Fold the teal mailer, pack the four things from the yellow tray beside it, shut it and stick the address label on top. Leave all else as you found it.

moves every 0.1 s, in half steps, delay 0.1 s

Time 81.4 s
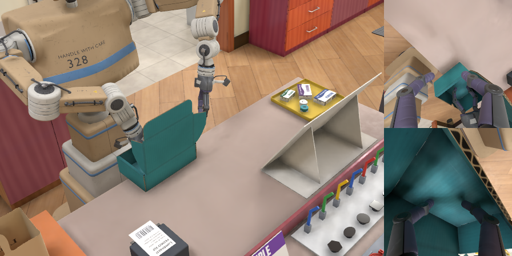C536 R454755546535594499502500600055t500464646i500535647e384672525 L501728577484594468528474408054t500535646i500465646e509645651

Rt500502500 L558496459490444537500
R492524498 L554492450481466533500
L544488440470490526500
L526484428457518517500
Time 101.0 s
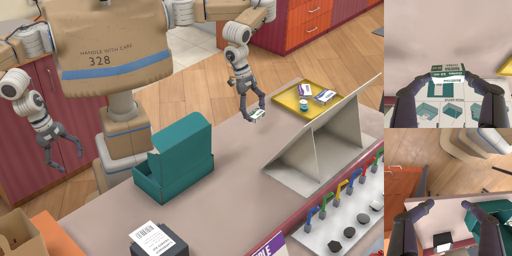C536 R390731525534594496570478568054t500464646i500535647e315662538 L544734583529592473568501573059t500539646i500463647e556655639

L382488442500504502500e413416353
L372488458e390414364
L365490483500504500500e375438375
L361490499e376472392
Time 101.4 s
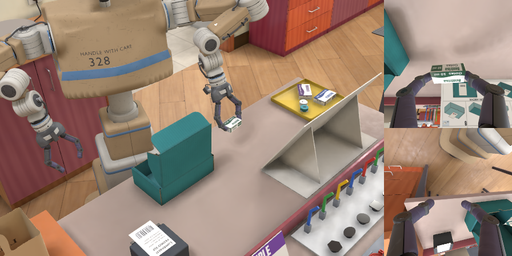C536 R390731525534594496570478567054t500464646i500535647e315662538 L520732570528592472570500572059t500539646i500463647e539638608

L371494483500504502500
L387496453
L397498427500504502500
L400498415500504502500
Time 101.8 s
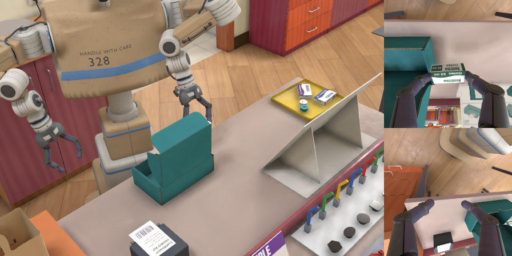C536 R390731525534594496570477567054t500464646i500535647e315662538 L491731563528592472571500570059t500539646i500463647e510635587

L399500401500504502500e402518463
L397504390500504502500e393526467
L414508387498504502500e395530475
L437516394498504502500e414544482
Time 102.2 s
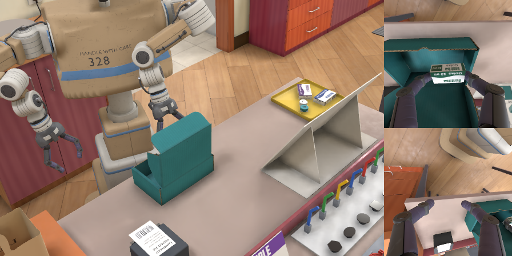C536 R390731525534594496570477567054t500464646i500535647e315662538 L470732542527592473573499569059t500539646i500463647e489640580

L482528414496504501500e454550486
L522544437e488558487
L543560452e506564489
L543568460e510576490
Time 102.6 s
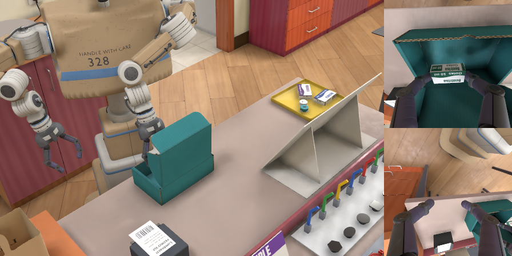C536 R390731525534594496570477567054t500464646i500535647e315662538 L466738527526592472574500567059t500539646i500463647e482648578

L527560477e504566493
L516544493e504548499
L506528501e502534500
L505522503e497530497
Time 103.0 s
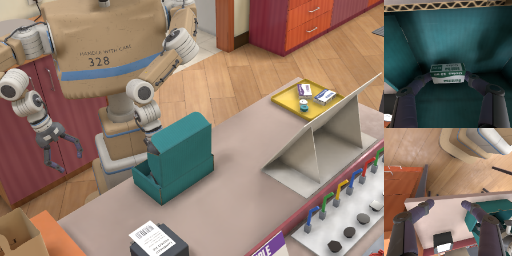C536 R390731525534594496570477568054t500464646i500535647e315662538 L471751521526592471574500567059t500539646i500463647e484661577

L503512503e496520499
hold
hold
L503496505
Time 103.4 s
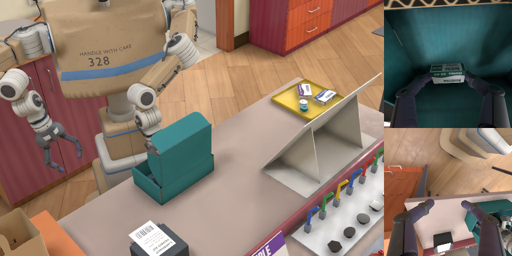C536 R390731525534594496570477567054t500464646i500535647e315662538 L471753521526592471574500567059t500539646i500463647e484663577

hold
hold
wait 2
L503498505
L505498505
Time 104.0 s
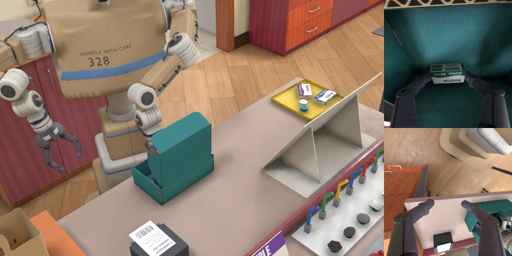C536 R390731525534594496570477567054t500464646i500535647e315662538 L471753521526592471574501567059t500539646i500463647e484663577

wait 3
Lt500493499i500510499
L501498504t500499500i500502500
Lt500502500i500498500
Lt500504500i500497500
Lt500504500i500496500
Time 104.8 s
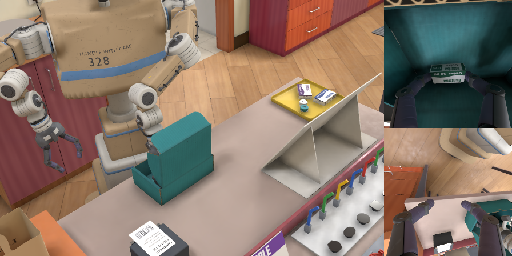C536 R390731525534594496570477567054t500464646i500535647e315662538 L472754521526592471574501567063t500541646i500461647e485663577

hold
Lt500501500
hold
Li500499500
L503498505
L503486505
